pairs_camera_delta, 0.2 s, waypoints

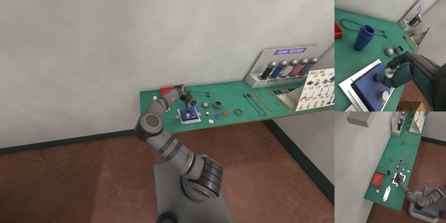R 162 -40 806, 0 63 78, 92 -30 25, 23, tips 13 19 104, 20 54 106, 6 55 105. Base. Camera 1469, 0 -63 -78

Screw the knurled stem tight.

position x=-1 y=+0 z=+0 rotation rx=+0.0 ry=-0.2 rz=-0.3 grip=-16 thumb thumb_x=+1 thumb_y=+13 thumb_z=-3 index index_x=-1 index_y=-5 index_z=-2 middle middle_x=-1 middle_y=-4 middle_z=-2 | base forward=+0 left=+0 turn_left=+0.0
